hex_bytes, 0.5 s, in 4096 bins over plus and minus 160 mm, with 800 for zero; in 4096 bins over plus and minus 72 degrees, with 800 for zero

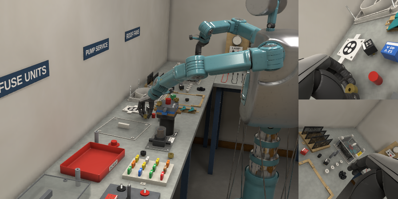R 316 429 2086, 0 100 0, 1 0 100, 96, tips 15 -12 123, 24 105 124, 6 106 125. L 9 673 1742, 0 100 0, 76 0 -65, 16, tips 15 -31 124, 23 -61 124, 7 -63 125. Base. Camera 699, 1 32 95, 100 -4 0

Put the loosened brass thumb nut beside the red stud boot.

8008008008008008000008008008008008008008008008007FB7FA835800800800C5A7FB8AF82980F7A5811803791822800800800
